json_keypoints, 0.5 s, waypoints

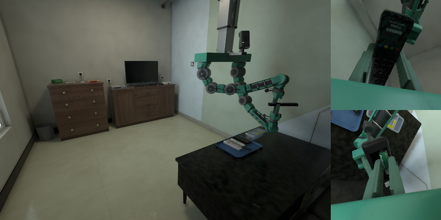R 446 209 924, -24 34 -91, -67 62 40, 13. L 469 219 926, 0 0 100, 71 -71 0, 44. Base. Camera 1189 -1225 1279, -86 41 -31, 43 90 0
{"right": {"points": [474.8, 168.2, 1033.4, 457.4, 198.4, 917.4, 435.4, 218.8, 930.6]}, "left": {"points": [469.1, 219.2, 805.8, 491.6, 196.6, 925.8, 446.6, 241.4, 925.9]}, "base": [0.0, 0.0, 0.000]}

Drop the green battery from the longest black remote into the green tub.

{"right": {"points": [475.8, 162.2, 1063.2, 456.3, 194.4, 948.4, 438.1, 211.2, 959.4]}, "left": {"points": [468.7, 219.9, 804.5, 482.9, 205.7, 924.4, 454.8, 233.7, 924.5]}}
